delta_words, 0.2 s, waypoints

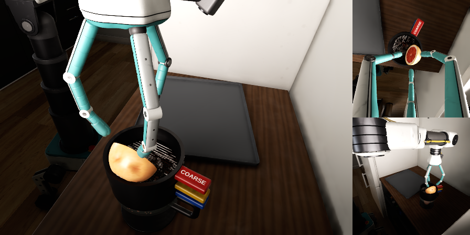R -50 206 219, -3 100 -4, -54 -5 -84, 62, tips 0 -37 199, 32 19 199, -32 19 200. Base. Camera 440, 3 63 77, 100 -5 0

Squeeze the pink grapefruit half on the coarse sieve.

R left 9 down 1 near 13 tipnear 1 ccw 1 tipleft 1t500500500i500500500m500500500 B500500500
